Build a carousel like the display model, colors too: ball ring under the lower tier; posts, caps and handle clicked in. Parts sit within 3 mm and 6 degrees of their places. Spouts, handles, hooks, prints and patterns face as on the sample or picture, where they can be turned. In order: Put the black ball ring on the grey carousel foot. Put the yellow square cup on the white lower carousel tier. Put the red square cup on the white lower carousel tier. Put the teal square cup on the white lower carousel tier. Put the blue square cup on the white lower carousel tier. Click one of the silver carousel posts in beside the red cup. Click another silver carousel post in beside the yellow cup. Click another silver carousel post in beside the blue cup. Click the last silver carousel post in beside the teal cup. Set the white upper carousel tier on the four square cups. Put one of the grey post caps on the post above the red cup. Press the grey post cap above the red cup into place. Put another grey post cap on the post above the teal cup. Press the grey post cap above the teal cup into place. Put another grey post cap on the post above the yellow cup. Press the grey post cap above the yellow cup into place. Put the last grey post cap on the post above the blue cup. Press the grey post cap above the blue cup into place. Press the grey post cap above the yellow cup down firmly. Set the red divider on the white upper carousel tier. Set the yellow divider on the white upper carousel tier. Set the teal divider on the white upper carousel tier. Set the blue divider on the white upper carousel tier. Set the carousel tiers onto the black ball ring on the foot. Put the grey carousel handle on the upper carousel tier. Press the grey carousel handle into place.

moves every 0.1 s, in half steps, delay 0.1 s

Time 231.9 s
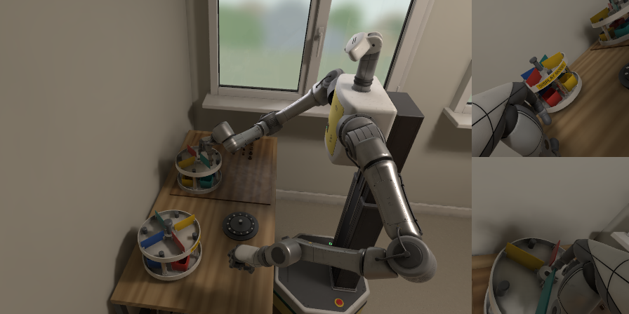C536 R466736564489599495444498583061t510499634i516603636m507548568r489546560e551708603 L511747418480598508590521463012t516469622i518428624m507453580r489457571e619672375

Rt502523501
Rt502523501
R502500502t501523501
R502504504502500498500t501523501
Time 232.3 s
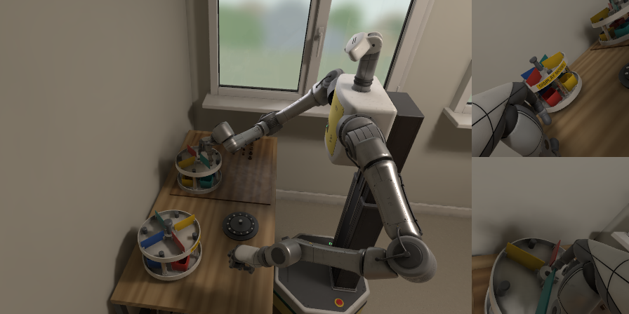C536 R466736564489599495444498583061t510499634i516603636m507548568r489546560e551708603 L510747418480598508590521463012t516469622i518428624m507453580r489457571e619671374

R502506504t501523501
R502506502500500500500t501523501
R504504498t501523501
R505502493t501523501
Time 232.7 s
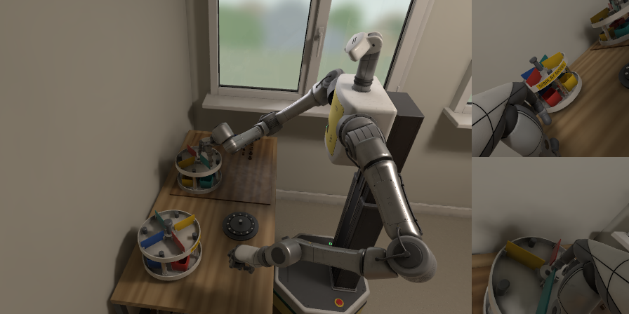C536 R466737564490599495444498583061t510499634i516603636m507548568r489546560e551708603 L511747418480598508590521463012t516469622i518428624m507453580r489457571e619671374

R503502494t501523501
R503502494t501523501
R504502498t501523501
R504504502t501523501
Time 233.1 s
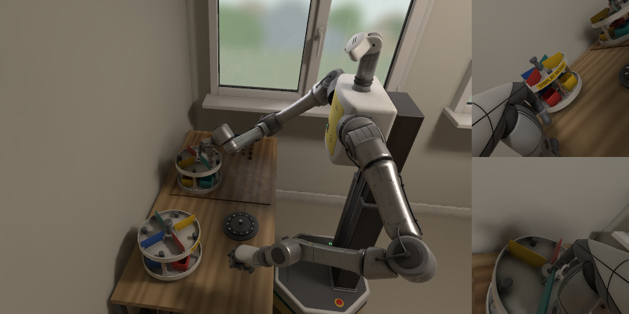C536 R467738562489599496444498583061t510499634i516603636m507548568r489546560e551709602 L510747418480598508590521463012t516469622i518428624m507453580r489457571e619672374

Rt501523501
Rt501523501
Rt501523501
Rt501523501
R502500502t501517501i501485502
R504508504t500506501i500495501
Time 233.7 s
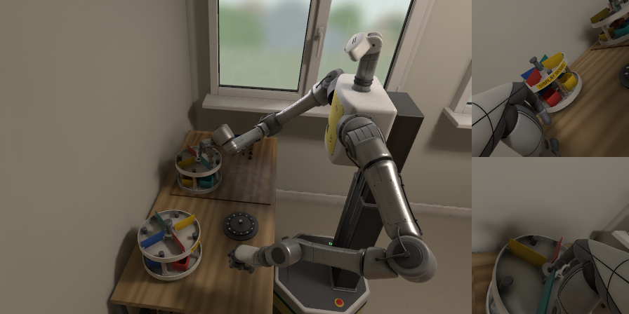C536 R467738562489599495444498583061t510499634i516603636m507548568r489546560e551709602 L510747418480598508590521463012t516469622i518428624m507453580r489457571e619671374

R505514505t500499500i500501500
R502512504
R502508502
R502502502t500500501i500499500
